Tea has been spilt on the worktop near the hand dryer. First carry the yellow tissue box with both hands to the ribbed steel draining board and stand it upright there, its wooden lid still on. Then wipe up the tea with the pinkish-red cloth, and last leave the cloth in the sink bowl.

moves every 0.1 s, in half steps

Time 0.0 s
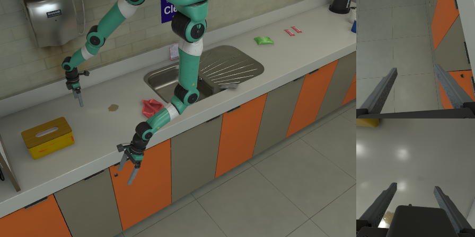C541 R358788606500600500445500583080e402683604 L439787472460588474445500583080e508704518

R500500500500500500495 L500500500500500500495
R493502492498498504500 L497500502
R486504480497496511486 L489500504500498500486
R475504461493492520500 L476502507
R471502443489488528488 L468502509501496502488
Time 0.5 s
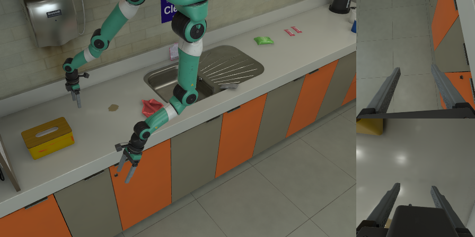C541 R355788601492600497442498581060e406687603 L436787473460588473444500583059e507704517

R470492430485486534500 L458500516502494503500
R476482421482484536487 L454498520502494503487
R485470416481482535500 L450498525502494503500
R492462412480480533483 L443496529502494503483
R501454407477478532500 L435494536503494505500
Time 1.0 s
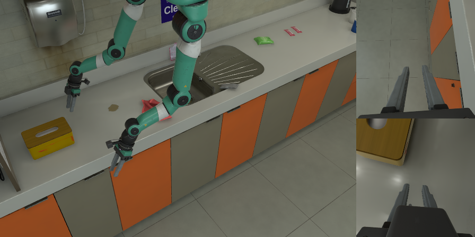C541 R351782582467592480433491573024e424698599 L424787478459587472440498580024e500703515

R508452400475476529480 L429492545502494508480
R513456397473474521500 L423488558503494510500
R513464392471474515490 L414484570504492511490
R513478397473474505500 L413480581505492513500
R512496402474476495500 L416476589505494516500
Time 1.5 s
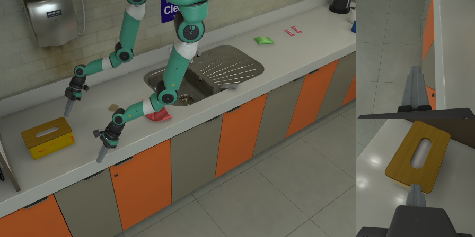C541 R354774561461582457421495561000e433701598 L407784491455584471436491576000e487701515

R509510413476480484500 L423474594505496516500
R506516424480484475500 L427474597507496517500
R508514439484490472500 L440476587508498514500
R508508458489494474500 L456480570507498512500
R509504476494496482500 L475488545
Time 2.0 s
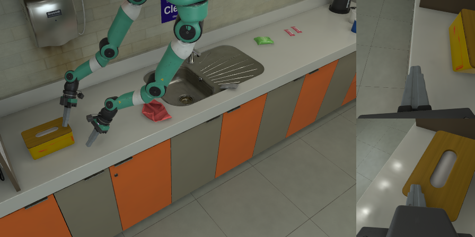C541 R356777543482579442416519551000e416693592 L391778513445579473435480573000e477697522

L490494522
R502500496 L497498506
R502500499499500498500
hold
hold
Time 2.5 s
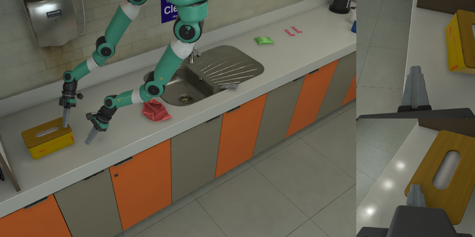C541 R356777543484579441416521551000e413691591 L390777515445579474435479573000e476696523

hold
B504501495
B516502484
B531503469
B545503455
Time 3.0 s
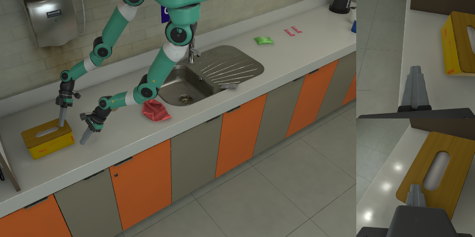C541 R349777545480579442420521556000e409691590 L381777515443579477440479577000e469696519

B554504446
R497500499 L497500499 B558504442
B557504443
B550504449
B540504459
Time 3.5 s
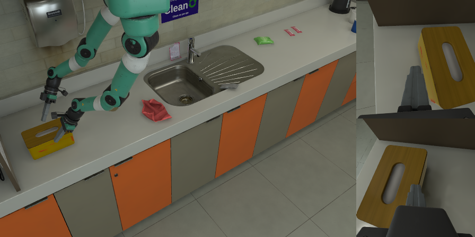C541 R326777554470579446432521570000e393691588 L352777519440579488456479587000e437696506

B526503473
hold
hold
hold
hold
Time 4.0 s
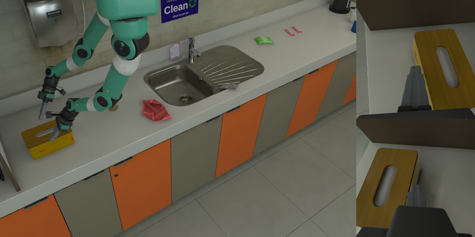C541 R321777557468579448435521573000e389691588 L345777521440579491460479589000e429696504

hold
hold
R500504500e500504500 L500504500
R500516500e500516500 L500516500e500516500
R500534500e498532501 L500534500e500532500
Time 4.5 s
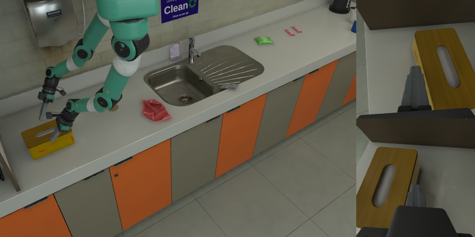C541 R321779557468579448435521573000e389692588 L345779521440579491460479589000e429697504

R500550500e489538502 L500550500e495542503
R500560500e470528501 L500560500e490542506
R498554501e482534501 L500554500e493544504
R498550501e491540501 L498550501e497546502
R500548500e503550501 L500546500e502550499
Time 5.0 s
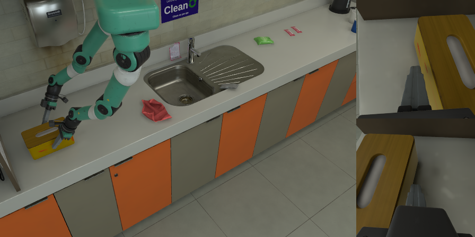C541 R321790558468579448435521573000e386700588 L345790521440579491460479589000e428707505

R500544500e513558499 L500542500e505552497
R500530500e527562498 L500530500e511550496
hold
hold
hold
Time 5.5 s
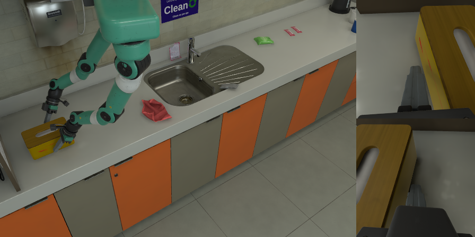C541 R321796558468579448435521573000e389710588 L345796521440579491460479589000e430716504

hold
hold
hold
R501500495 L498500504
R507500484 L489500513
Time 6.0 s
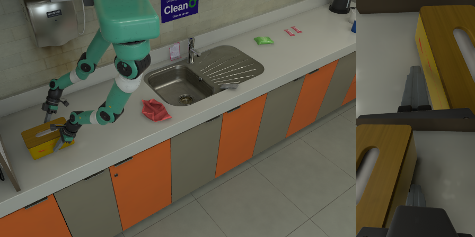C541 R321796557467579448435521573000e389710588 L345796521440579491460479589000e429715504

R514500473 L479500524
R517500469 L476500530
R515500470 L479500527
R515502475 L484500524503500501500
R515504482496496498500 L490500518
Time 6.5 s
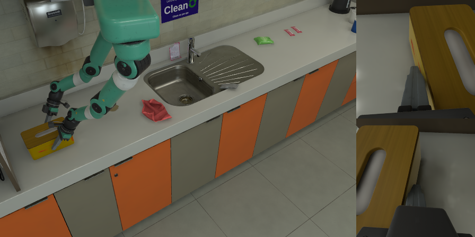C541 R322796553465580450436518575000e395714585 L342797524440579488458481589000e421709510

R513504487 L494498513
R510502489 L496498509
R510502489 L495498508
hold
hold
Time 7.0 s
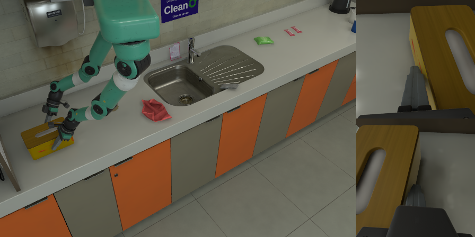C541 R322796554466579449435519574000e393713585 L342797524440579489458480589000e422710509

hold
R510494489e499492498 L494492510e497490502
R510480489e499478498 L494476510e497476502
R511460491e502464499 L493456511e502464499
R509446492e509458499 L490438511e510460494
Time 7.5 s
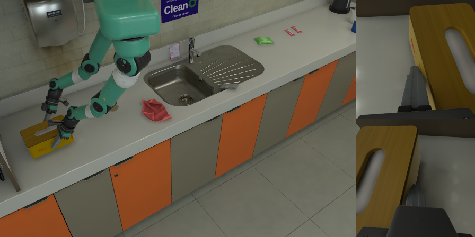C541 R322791554466579449435519573000e394710585 L342792524441580489458481589000e422707509

R509444492e509456499 L490434511e510458494
R510448489e504454500 L492438510e507456496
R508450490e500452500 L490442511e500452500
R508458490e495448499 L491450512e495446503
R508470490e486448499 L491462512e483442510
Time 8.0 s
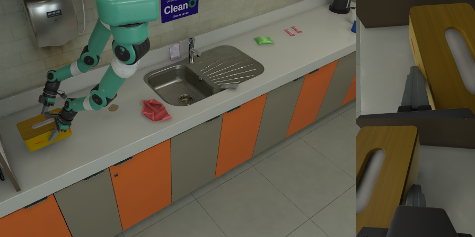C541 R323779553466579449435520573000e395699585 L343780524441580489458481589000e424697508

hold
hold
hold
R509502492
hold
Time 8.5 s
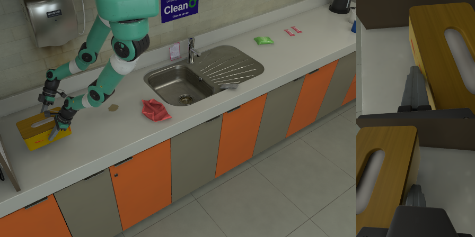C541 R322778553466579449435519573000e393695585 L343779524441580489458481589000e422692509

hold
R511502496498500497500 L490494515503504505500
R512504500 L491494519503506505500
R518506508498504497500 L491496524504510502500
R521508516496506498500 L494496529504512502500
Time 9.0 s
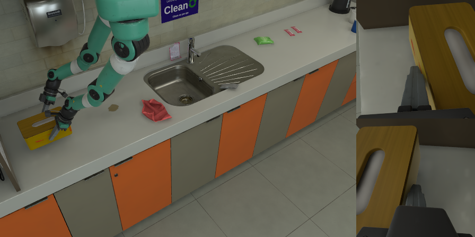C541 R323779555465579450437519575000e395696586 L343780525441580491460481590000e421692509

R529508522496510498500 L497500534505514504500
R531510526496510498500 L502502538505516504500
R532510523498510497500 L501502537504516502500
R530510519496510498500 L500500535502516503500
R526508512496508498500 L499496531
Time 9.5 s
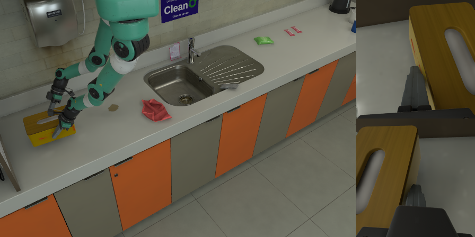C541 R329781562460579454445520581000e404700587 L345782531440580496469481593000e421691511

R520506507 L498496524505510504500
hold
L490494515
hold
hold
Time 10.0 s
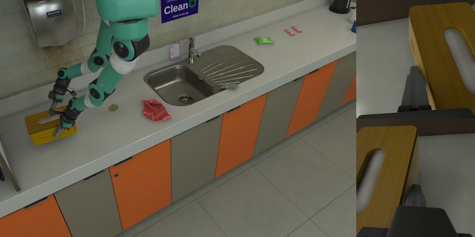C541 R330781564460579454446520582000e407701588 L346782532440580498471480594000e422692511

hold
hold
B497500500
B493499500
B489498500
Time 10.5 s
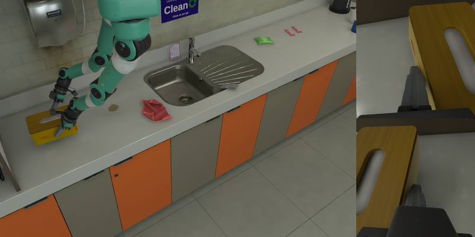C541 R332781564460579454446520582000e408701588 L347782532440580498471481594000e423692511

R509502492 B484497500
B480496500
B475496500
B471495500
B466494500
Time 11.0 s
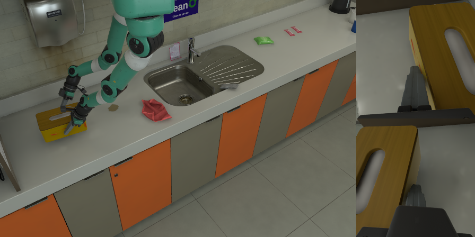C541 R343781570460579454446520582000e419701593 L359782538440580498471481594000e434692517

B462493500
B458493499
B455493499
B451492500
B448491500
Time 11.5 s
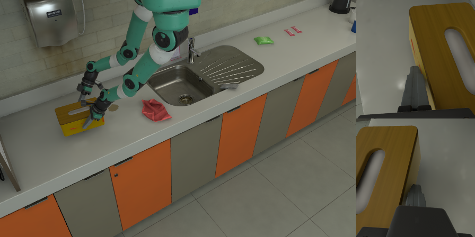C541 R366781581459579454446520582000e440701604 L381782549440580498471481594000e455692527

B445490500
B441490500
B438489500
B436489499
B434489499
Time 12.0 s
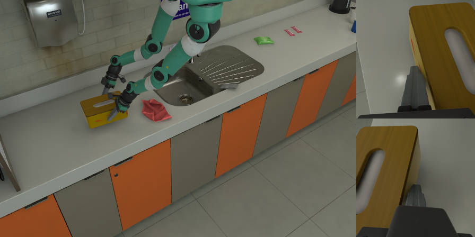C541 R396781596459579454446520582000e469701618 L411782564440580498472480594000e484692541

B432489499
B430488500
B429487500
B427487500
B426488499
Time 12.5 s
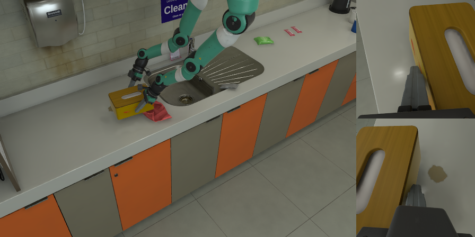C541 R431781613459579455446520582000e504701635 L446782581440580499472480594000e519692558

B426488499
B426487499
B425487500
B425487500
B426487500
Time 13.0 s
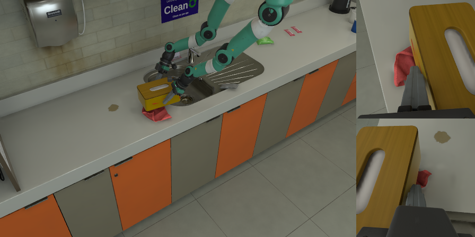C541 R468781631459579455446520582000e541701653 L483782599440580499472481594000e556692576

B427487499
B428488499
B430488500
B432488500
B433489500
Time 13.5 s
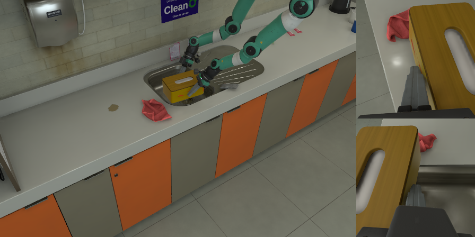C541 R503781649459579455447520582000e577701670 L518782616440580499472480594000e591692593

B435489499
B438489499
B441490500
B443491500
B446491500
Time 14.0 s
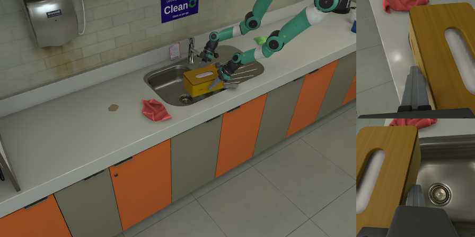C541 R533781663459579455447520582000e607701685 L548782631440580499472481594000e621692608

B450491499
B454492499
B458493500
B461493500
B465494500
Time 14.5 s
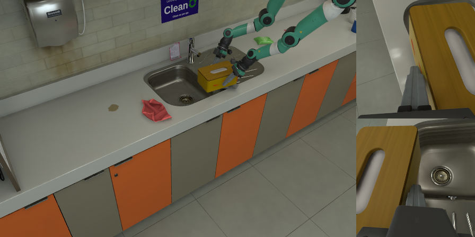C541 R554781673459579455447520582000e630701695 L570782641440580499472481594000e644692619

B470495500
B474496500
B478496500
B483497500
B488498500
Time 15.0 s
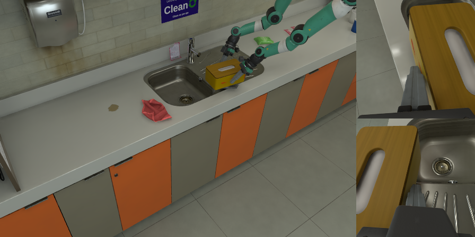C541 R566781679459579455447520582000e642701701 L581782646440580499472481594000e656692624

B492499500
hold
B499499499
B501499496
B501498494
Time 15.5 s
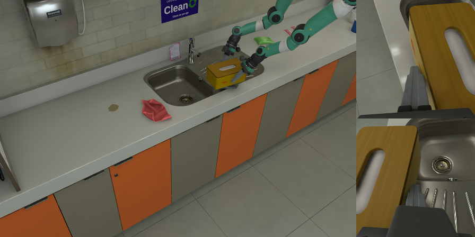C541 R567781680459579455447520583000e644701702 L582782648440580499473481594000e658692626

B501497491
B501497489
B501496487
B502496486
B502495485
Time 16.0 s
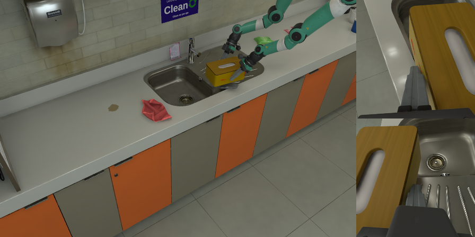C541 R567781687457579457451520585000e645701706 L580782654440580502477480595000e656692628

B502495484
B502495483
B502495483
B502495483
B502495484
